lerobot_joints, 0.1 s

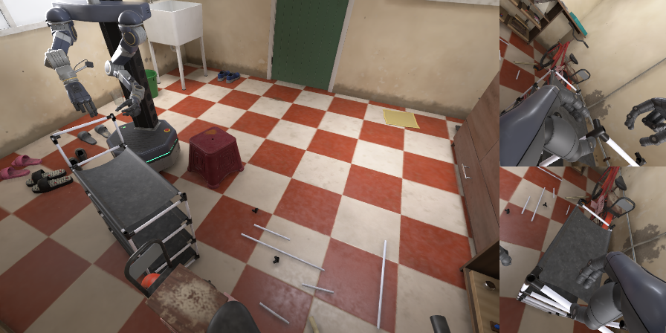R joints -25 81 -36 28 41 -76 -6, 596 179 800, -12 -11 -99, 65 74 -16, 32, tips 14 23 124, 24 70 125, 6 70 125, -10 40 66, -21 39 60. L joints 85 -42 -38 110 81 -37 -20, 476 245 742, 91 -41 -1, -41 -91 3, 32, tips 15 -23 124, 23 -70 126, 6 -70 125, -10 -40 66, -21 -39 59. Torso joints 378. Base. Camera 1543 1015 1392, -74 -7 -67, -10 99 1
{"right_j1.pos": -25.2, "right_j2.pos": 81.0, "right_j3.pos": -36.4, "right_j4.pos": 28.4, "right_j5.pos": 41.3, "right_j6.pos": -76.2, "right_j7.pos": -6.3, "right_grip.pos": 33, "right_thumb_x.pos": 14.4, "right_thumb_y.pos": 23.2, "right_thumb_z.pos": 123.9, "right_index_x.pos": 23.8, "right_index_y.pos": 70.2, "right_index_z.pos": 125.3, "right_middle_x.pos": 6.1, "right_middle_y.pos": 70.1, "right_middle_z.pos": 124.8, "right_ring_x.pos": -9.9, "right_ring_y.pos": 39.9, "right_ring_z.pos": 66.3, "right_little_x.pos": -21.2, "right_little_y.pos": 39.1, "right_little_z.pos": 59.8, "left_j1.pos": 85.3, "left_j2.pos": -42.2, "left_j3.pos": -38.4, "left_j4.pos": 110.2, "left_j5.pos": 81.1, "left_j6.pos": -37.4, "left_j7.pos": -20.2, "left_grip.pos": 33, "left_thumb_x.pos": 15.0, "left_thumb_y.pos": -23.2, "left_thumb_z.pos": 124.5, "left_index_x.pos": 23.5, "left_index_y.pos": -70.1, "left_index_z.pos": 125.8, "left_middle_x.pos": 6.0, "left_middle_y.pos": -70.4, "left_middle_z.pos": 125.2, "left_ring_x.pos": -10.0, "left_ring_y.pos": -39.8, "left_ring_z.pos": 65.7, "left_little_x.pos": -21.1, "left_little_y.pos": -39.2, "left_little_z.pos": 59.2, "t1.pos": 377.9, "forward.pos": 0.0, "left.pos": 0.0, "turn_left.pos": 0.0}

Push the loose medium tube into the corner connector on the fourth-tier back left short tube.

{"right_j1.pos": -25.3, "right_j2.pos": 81.1, "right_j3.pos": -36.4, "right_j4.pos": 28.0, "right_j5.pos": 41.4, "right_j6.pos": -76.0, "right_j7.pos": -6.5, "right_grip.pos": 33, "right_thumb_x.pos": 14.6, "right_thumb_y.pos": 23.3, "right_thumb_z.pos": 124.0, "right_index_x.pos": 23.6, "right_index_y.pos": 70.1, "right_index_z.pos": 124.9, "right_middle_x.pos": 5.4, "right_middle_y.pos": 70.8, "right_middle_z.pos": 124.8, "right_ring_x.pos": -10.0, "right_ring_y.pos": 39.8, "right_ring_z.pos": 66.3, "right_little_x.pos": -20.8, "right_little_y.pos": 39.1, "right_little_z.pos": 59.1, "left_j1.pos": 85.4, "left_j2.pos": -42.0, "left_j3.pos": -38.6, "left_j4.pos": 110.0, "left_j5.pos": 81.0, "left_j6.pos": -37.2, "left_j7.pos": -20.2, "left_grip.pos": 33, "left_thumb_x.pos": 15.2, "left_thumb_y.pos": -23.2, "left_thumb_z.pos": 124.6, "left_index_x.pos": 23.5, "left_index_y.pos": -70.1, "left_index_z.pos": 125.7, "left_middle_x.pos": 6.8, "left_middle_y.pos": -70.6, "left_middle_z.pos": 125.1, "left_ring_x.pos": -10.1, "left_ring_y.pos": -40.3, "left_ring_z.pos": 65.4, "left_little_x.pos": -20.6, "left_little_y.pos": -39.5, "left_little_z.pos": 59.9, "t1.pos": 377.9, "forward.pos": 10.1, "left.pos": -6.1, "turn_left.pos": 2.6}
